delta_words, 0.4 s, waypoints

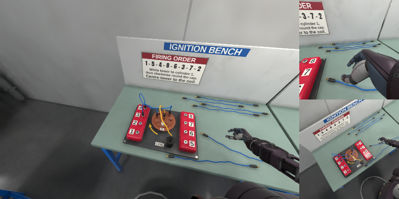R 445 599 314, -48 77 43, 66 0 75, 17, tips 13 19 104, 13 60 105, 5 37 63, -8 34 55, -18 33 49. Base. Camera 1568, 0 71 70, 100 0 0

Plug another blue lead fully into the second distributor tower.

R left 33 down 101 away 40 tipaway 2 ccw 6 tipleft 2 open 1t500499500i500500500m500500500r500500499l500500499
